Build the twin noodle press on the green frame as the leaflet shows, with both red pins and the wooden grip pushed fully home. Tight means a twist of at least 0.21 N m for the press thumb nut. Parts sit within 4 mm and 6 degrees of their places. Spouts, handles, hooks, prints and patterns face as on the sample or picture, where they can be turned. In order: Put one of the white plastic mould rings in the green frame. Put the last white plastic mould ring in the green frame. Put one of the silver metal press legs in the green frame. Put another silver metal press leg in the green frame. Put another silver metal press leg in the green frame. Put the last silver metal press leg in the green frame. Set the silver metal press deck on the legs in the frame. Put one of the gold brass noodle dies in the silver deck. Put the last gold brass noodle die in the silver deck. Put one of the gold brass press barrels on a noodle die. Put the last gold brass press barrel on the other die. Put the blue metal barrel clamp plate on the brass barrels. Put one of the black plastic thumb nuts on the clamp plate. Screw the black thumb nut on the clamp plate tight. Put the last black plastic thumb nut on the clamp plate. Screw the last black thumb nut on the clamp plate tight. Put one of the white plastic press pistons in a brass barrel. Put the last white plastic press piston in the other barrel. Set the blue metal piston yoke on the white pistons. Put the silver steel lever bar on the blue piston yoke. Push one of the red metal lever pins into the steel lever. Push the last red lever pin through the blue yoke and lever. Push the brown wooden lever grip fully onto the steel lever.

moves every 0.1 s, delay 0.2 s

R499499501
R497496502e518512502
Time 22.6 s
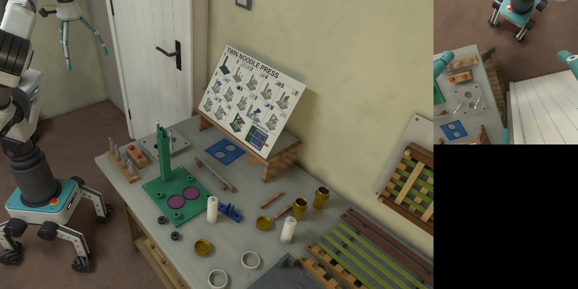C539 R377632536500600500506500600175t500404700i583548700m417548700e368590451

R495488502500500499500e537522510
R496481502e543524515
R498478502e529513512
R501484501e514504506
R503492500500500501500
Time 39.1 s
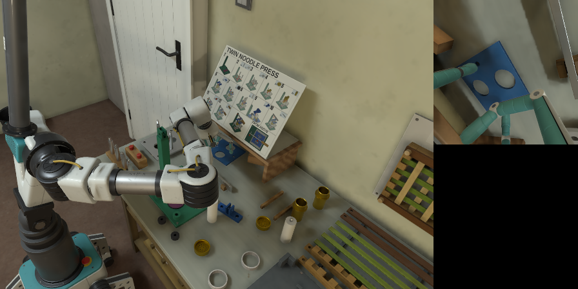C539 R513720508527591530405520526094t500442700i462478622m450529700e498650395

R500500501500500499500
R502505504502500497500
R505511507504500496500
R507516509505500495500
R508519510505500495500
R506518508502500497500
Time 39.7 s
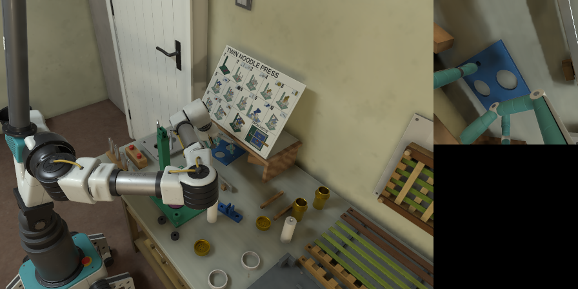C539 R514722510530590532406522526094t500442700i462478622m450529700e498652395

R503515505499499501500
R497508504497498503500
R491503504496497504500
R485500506495496504500
R481499507494495505500m500505500
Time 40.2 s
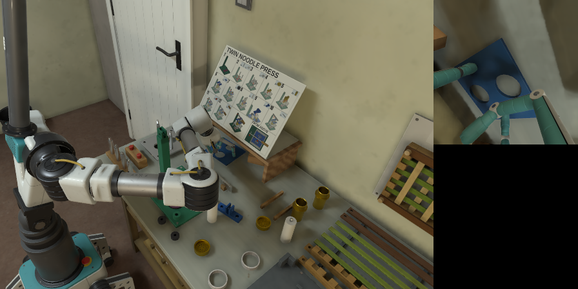C539 R516728512531589533406523525094t500442700i462478622m449527699e499656397

R475498508493493506500t500502500m501508500
R470498508491492508500m502512500e500488521
R466497507490490508500t500503500m502514500
R464497506489490509500t500503500m501515500
R463498504488490509500
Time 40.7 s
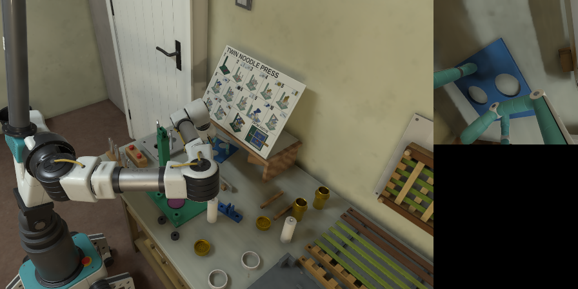C539 R508728515521594528403517516093t500442699i462478622m451528699e499653403

R464498503488490508500
R469496500490492506500t500493500m495495500
R475493497t500490500m492492500
R485484497t500488500m491492500
R492475498m493500500
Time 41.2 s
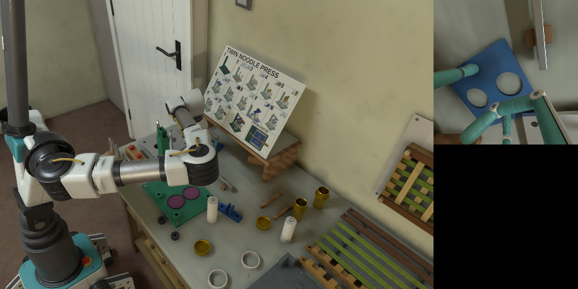C539 R493726515509598515400509502095t500439699i462478622m449524699e498648413

R497471499t500503500m500505500
R497473499t500507500m505506500
R498480498t500507500m506504500
R498489499
Rt500502500
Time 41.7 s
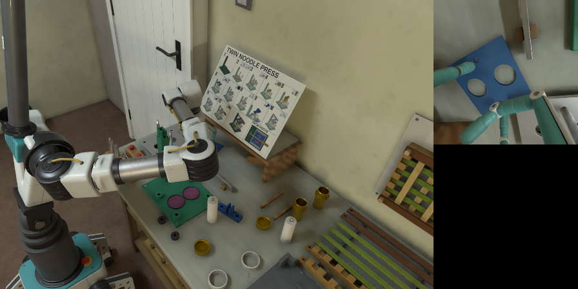C539 R491717514508599514400508500097t500439699i462478622m447528699e497644413

hold
hold
R501489497499500500500t500503500i515509537m503499500e499493498
R506480492t500508500i574543577m507496500
R517472480498500501500t500512500m511494500
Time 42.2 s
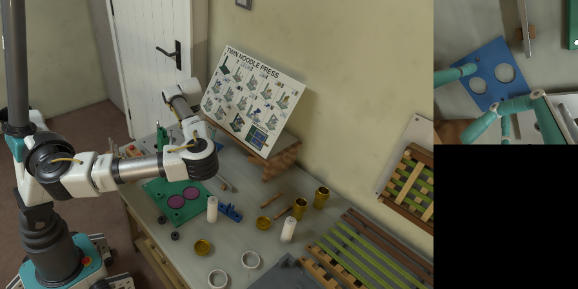C539 R491716514508599514400508500094t500442699i462478624m449529699e497643412

R528471467498500502500t500512500m510494500
R538474457497500502500t500502500i510506503m503498500
R542479452497500502500t500511498i484491496m516491497e498499463
R544484450497500502500t500503500i502501500m503498500e497500463
R545487449497500502500t500512499i494496499m513493499e496501465
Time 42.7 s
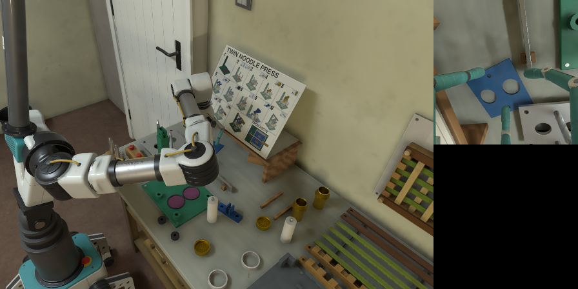C539 R504705501506599511400506500065t500457699i528516698m464521699e497640401

R545490448497500501500t500497501i511506502m495503501e496505467
R545490448497500501500m495503501e495504469
R545491448497500501500
R545492448496500501500
R545494448496500501500
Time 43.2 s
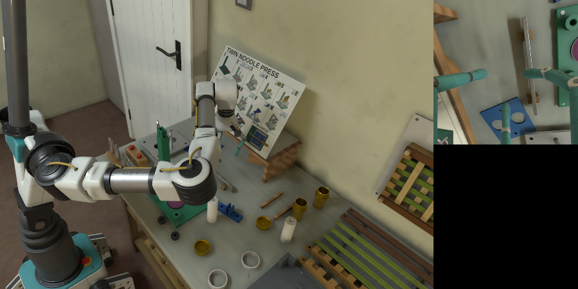C539 R522701481503600507400503500068t500459699i535520699m465520699e496640389

R545495448496500501500e496503484
R545499449497500501500
R542504451497500501500
R533510462497500501500
R521514475
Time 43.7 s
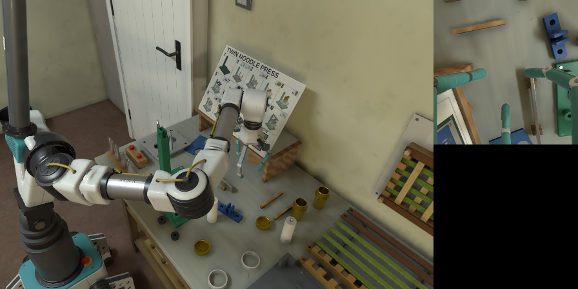C539 R544700458501600503400501500070t500459699i536520699m464521700e494642379

R510511488498500500500
R503506495
hold
R499499500
hold
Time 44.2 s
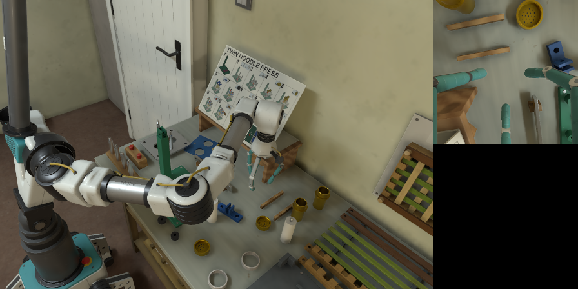C539 R550704452500600500400500500070t500459699i536520699m464521700e494644378

hold
B496499497
B486498487
B471497474
B458496462
B448495454
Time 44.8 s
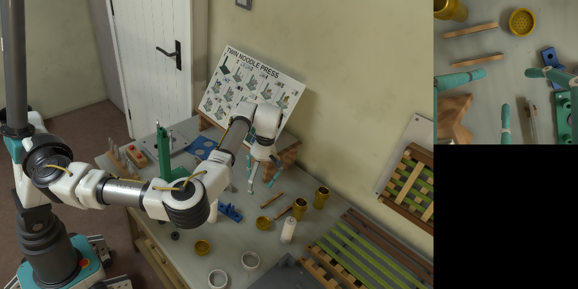C539 R547705439500600500400500504070t500459699i536520699m464521700e488644368

B443495449
B442496449
B447496453
B457497460
B469497471
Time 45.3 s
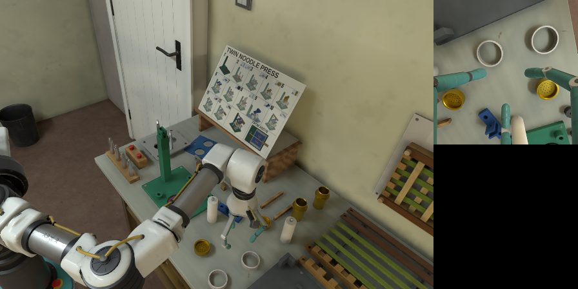C539 R524704382500600501402500522070t500459699i536520699m464521700e454644323

B484498485
hold
hold
hold
hold
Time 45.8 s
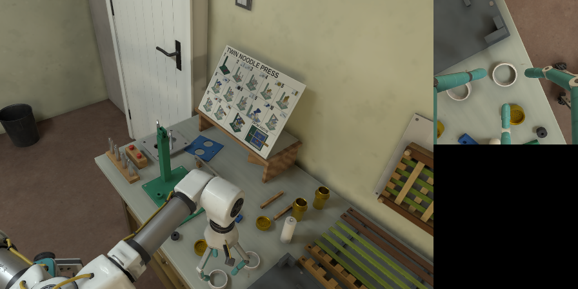C539 R516705367500600500404500527070t500459699i536520699m464521700e442644311

hold
hold
hold
hold
R498499500
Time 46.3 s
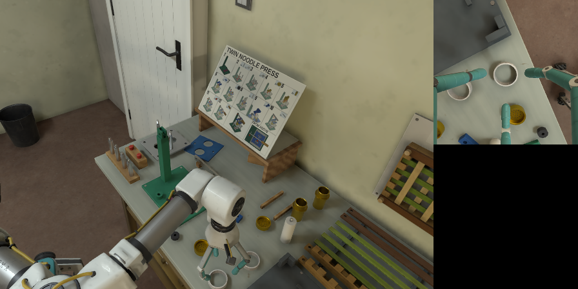C539 R516704367500600500404500527070t500459699i536520699m464521700e442644312

R498504501
R498511502
R499520503
R499527504
R498525504
R498520503
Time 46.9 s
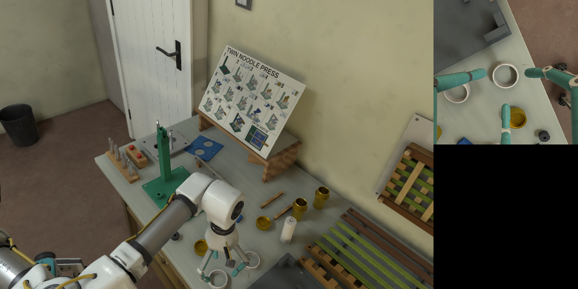C539 R516710368500600500404500527070t500459699i536520699m464521700e443647311

R498511502
hold
hold
hold
hold
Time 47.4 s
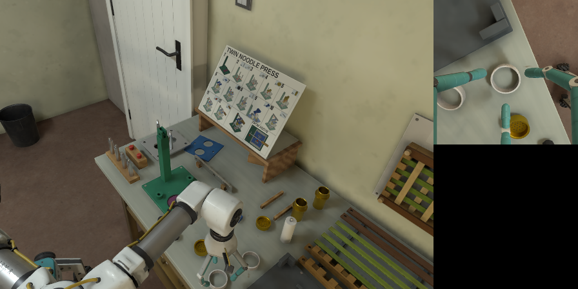C539 R516716368500600500404500527070t500459699i536520699m464521700e443649311

R499507502500499500500
R499515503
R499522503
R499522502
R498515501e502504502
R498507500
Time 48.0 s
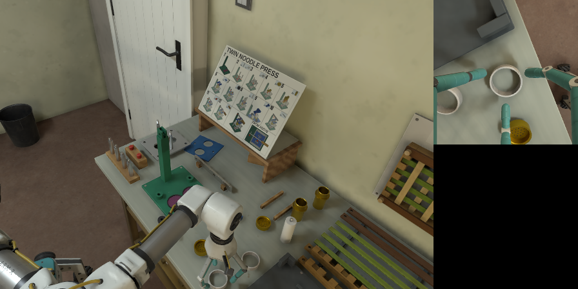C539 R516721369500600500404500526070t500459699i536520699m464521700e443650311

hold
hold
hold
Rt500505500i496498500m505497500
hold
Rt500505500i496498500m505497500
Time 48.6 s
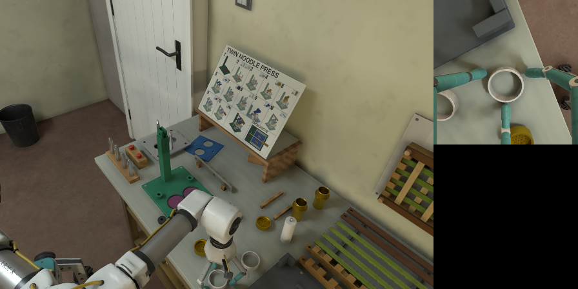C539 R516725369500600500404500526068t500460699i535520699m465520700e443651311

Rt500505500i496498500m505497500
Rt500505500i496497500m505497500
Rt500505500i496497500m505497500
Rt500503499i496497499m505497499
Rt500508498i489494497m511493497
Rt500514496i482490495m518490494
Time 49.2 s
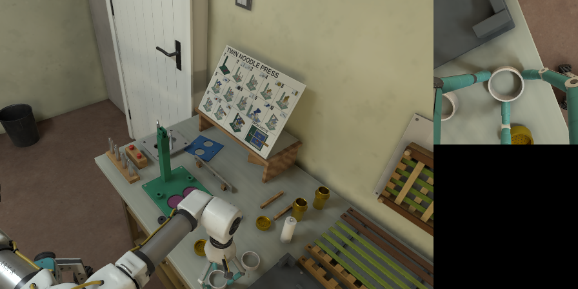C539 R516725369500600500404500526055t500467700i530517700m471517700e443651311

Ri482490495m518490494
hold
Rm518489495
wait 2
R498488501
R495477504500499500500
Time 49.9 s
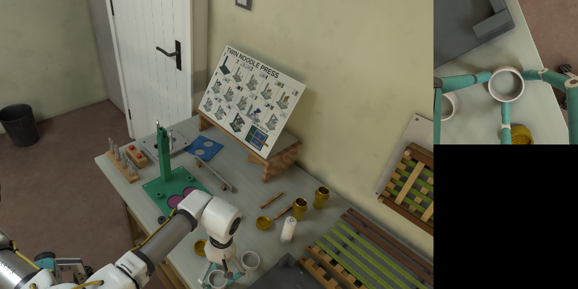C539 R516725369500600500404500526052t500468699i529517699m473516699e443651311

R484469516500498500500
R470469529500496500500
R458476540500495500500e499492500
R452483546500495500500e501492503
R450489549500495501500e503493506
